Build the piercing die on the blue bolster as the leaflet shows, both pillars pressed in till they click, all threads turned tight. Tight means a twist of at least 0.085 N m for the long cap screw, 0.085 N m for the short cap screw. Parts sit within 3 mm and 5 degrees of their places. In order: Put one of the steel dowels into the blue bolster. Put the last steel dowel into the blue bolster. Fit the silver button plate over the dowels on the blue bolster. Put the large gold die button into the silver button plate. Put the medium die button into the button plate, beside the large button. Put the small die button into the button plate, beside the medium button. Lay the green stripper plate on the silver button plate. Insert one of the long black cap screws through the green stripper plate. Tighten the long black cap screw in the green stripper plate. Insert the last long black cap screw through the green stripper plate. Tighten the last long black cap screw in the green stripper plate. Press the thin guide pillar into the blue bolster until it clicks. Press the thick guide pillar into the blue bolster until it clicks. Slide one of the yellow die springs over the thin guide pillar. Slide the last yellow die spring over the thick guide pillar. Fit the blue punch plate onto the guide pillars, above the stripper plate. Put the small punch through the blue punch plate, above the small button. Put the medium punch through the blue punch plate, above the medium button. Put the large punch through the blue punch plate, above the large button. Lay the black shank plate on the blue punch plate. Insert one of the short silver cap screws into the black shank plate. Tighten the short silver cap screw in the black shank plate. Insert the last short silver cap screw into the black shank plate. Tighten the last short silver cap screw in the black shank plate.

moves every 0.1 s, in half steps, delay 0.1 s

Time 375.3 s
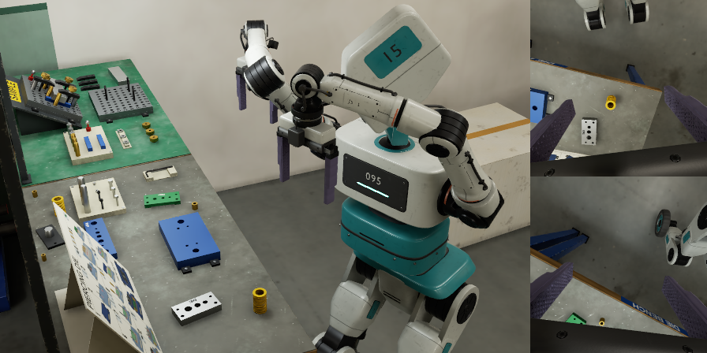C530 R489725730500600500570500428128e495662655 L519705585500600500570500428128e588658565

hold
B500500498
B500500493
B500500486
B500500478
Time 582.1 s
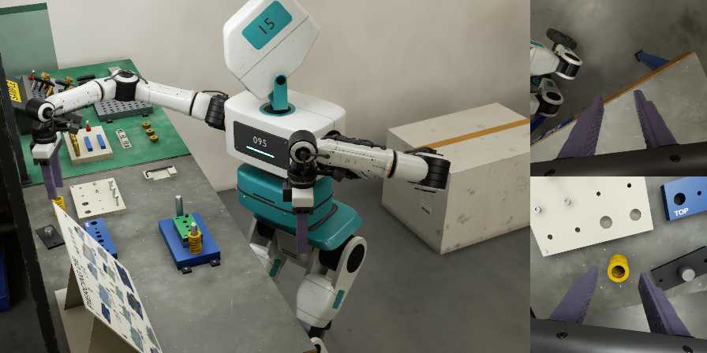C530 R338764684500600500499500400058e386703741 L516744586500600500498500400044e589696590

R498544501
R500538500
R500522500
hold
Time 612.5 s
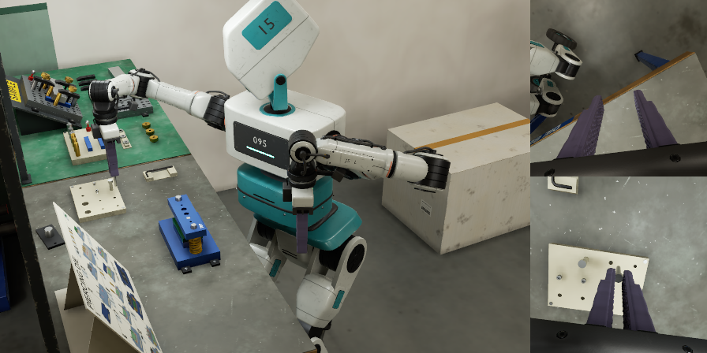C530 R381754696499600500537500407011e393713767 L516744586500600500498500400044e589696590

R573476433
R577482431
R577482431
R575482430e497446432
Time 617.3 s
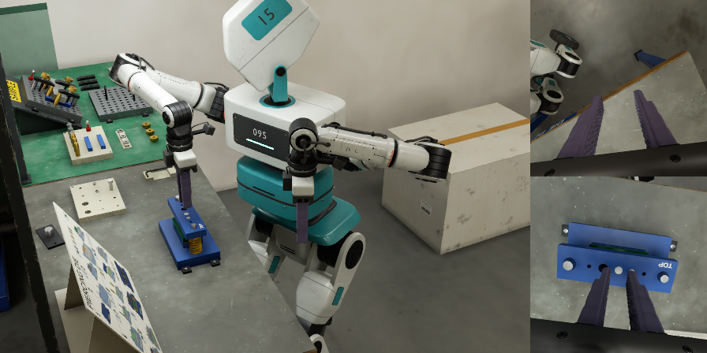C530 R440747642500600500536500407023e398675705 L516735586500600500498500400044e589688590

R500460500e500460500 L500458500e500460500
R500464500e500462500 L500462500e500462500
R500464500e500462500 L500464500e500462500
R500462500e500462500 L500464500e500462500
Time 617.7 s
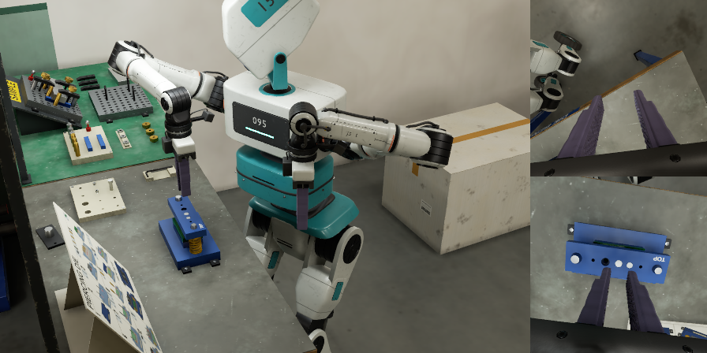C530 R440738642500600500536500407023e398666705 L516726586500600500498500400044e589679590

R500462500e498462501 L500462500e502462499
R500460500e498460501 L500460500e500460500
R500464500e500460500 L500464500e503460501
R500476500e499466498 L500476500e503468501
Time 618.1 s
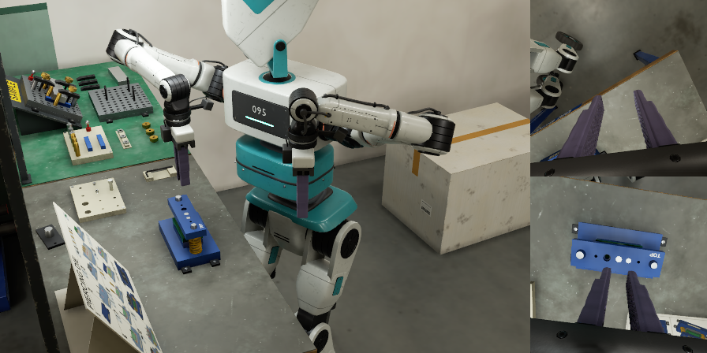C530 R440730642500600500536500407023e398658705 L517718586500600500498500400044e589670590

hold
hold
hold
hold
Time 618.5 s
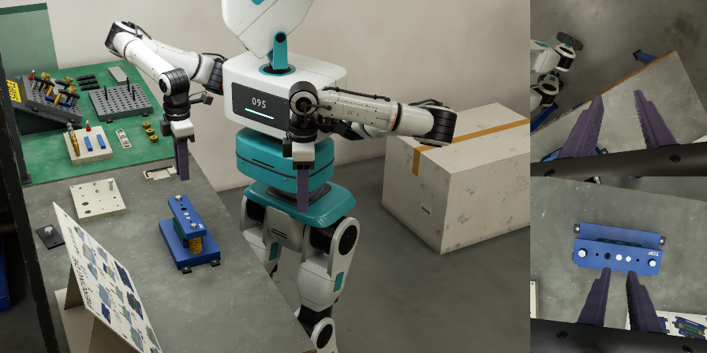C530 R440727642500600500536500407023e398654704 L517715586500600500498500400044e589666590

hold
R500498500
R497496502500500500508
R484494516500502500500
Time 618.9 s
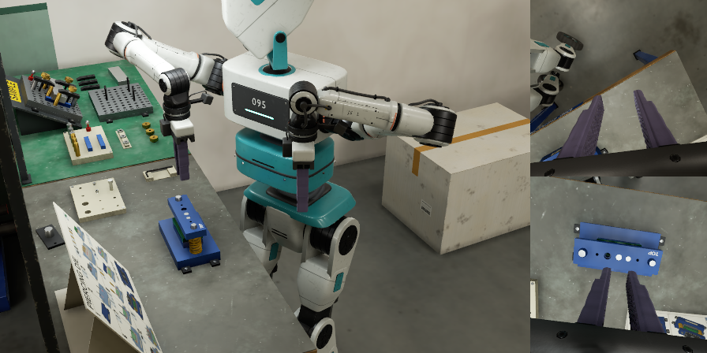C530 R440727642500600500536500407023e398653704 L517715586500600500498500400044e589666590

R468496534500504500500
R448510555500508500500
R434526566500512500500e465526584
R428536573500512500500e468532592
